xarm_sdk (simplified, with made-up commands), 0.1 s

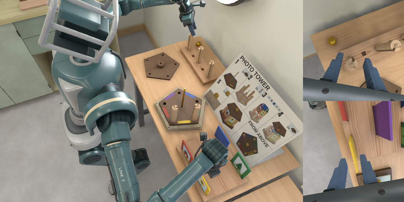R 305 -464 169, 4 1 -100, 100 1 4, 26. L 630 241 172, 34 -22 -92, -57 -82 -1, 41. Base. Camera 24 -649 1052, 20 52 -83, 93 -38 -1
right.set_servo_cartesian([304.9, -464.3, 169.5, 177.6, -0.7, 90.6])
right.set_gripper_position(203)
left.set_servo_cartesian([629.8, 241.4, 172.4, -179.6, -23.8, -34.6])
left.set_gripper_position(316)
base.move(0.0, 0.0, 0.0)

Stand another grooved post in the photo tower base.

right.set_servo_cartesian([305.1, -464.2, 169.4, 177.6, -0.7, 90.6])
left.set_servo_cartesian([629.3, 240.5, 154.3, -179.5, -24.2, -34.7])
